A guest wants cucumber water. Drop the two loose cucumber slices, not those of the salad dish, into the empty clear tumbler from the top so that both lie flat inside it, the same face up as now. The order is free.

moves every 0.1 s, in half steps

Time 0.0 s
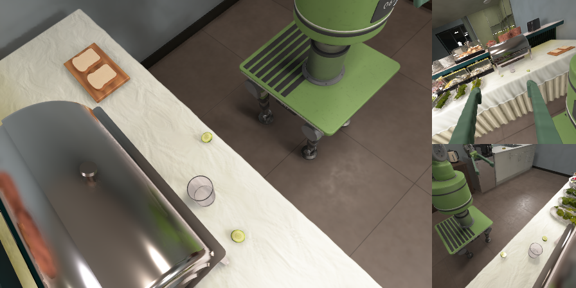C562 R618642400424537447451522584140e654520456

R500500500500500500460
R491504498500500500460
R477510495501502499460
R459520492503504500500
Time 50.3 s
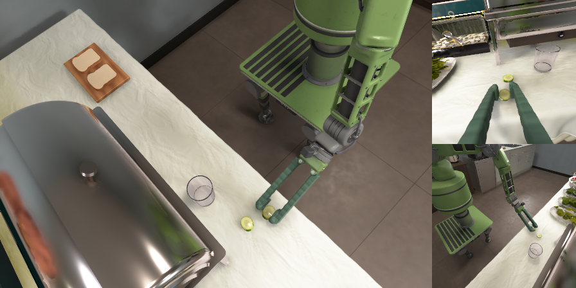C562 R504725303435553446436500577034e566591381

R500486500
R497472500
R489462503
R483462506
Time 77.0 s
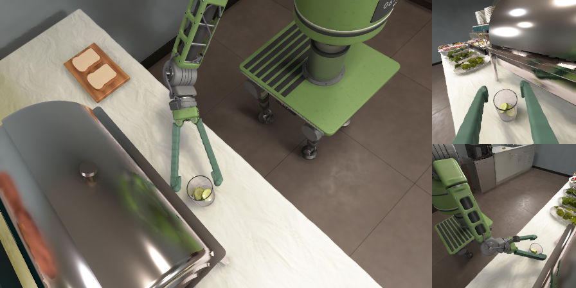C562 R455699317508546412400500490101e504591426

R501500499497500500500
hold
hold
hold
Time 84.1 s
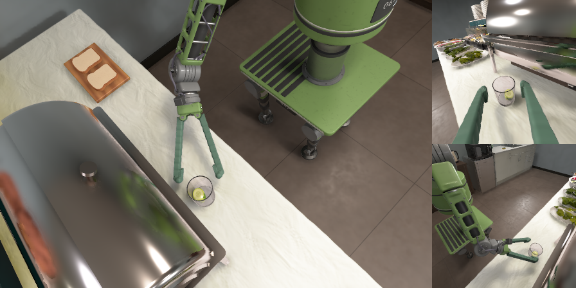C562 R455706328505550413400500494102e503592429

R503434565508504500500
R505440562508502500500
R506450555508500500500
R506460546507500498500
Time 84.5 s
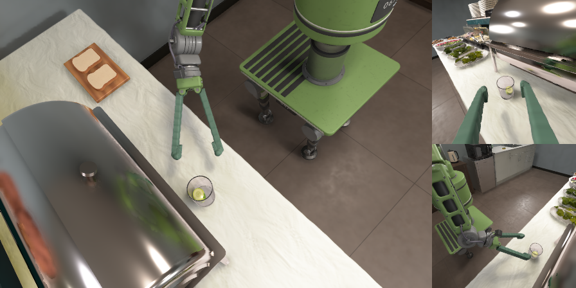C562 R456693341502554416400500497102e503571435

R504474534506500500500
R502484521503500500500
R502492510
hold
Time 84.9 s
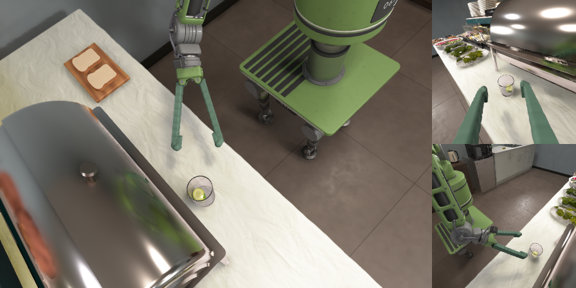C562 R457690345502556417400500498102e504565438

hold
hold
hold
hold
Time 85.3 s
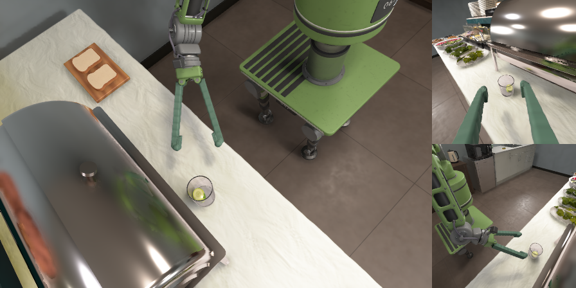C562 R457690345502556417400500497102e504565438

hold
hold
hold
hold
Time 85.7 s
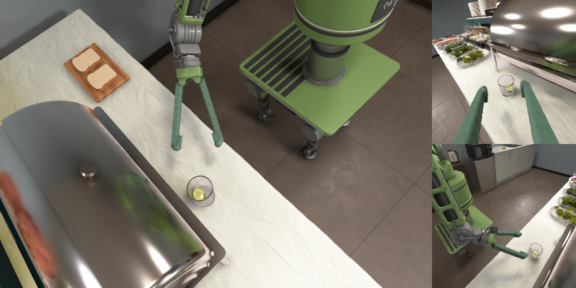C562 R457690345502556417400500497102e504565438

done
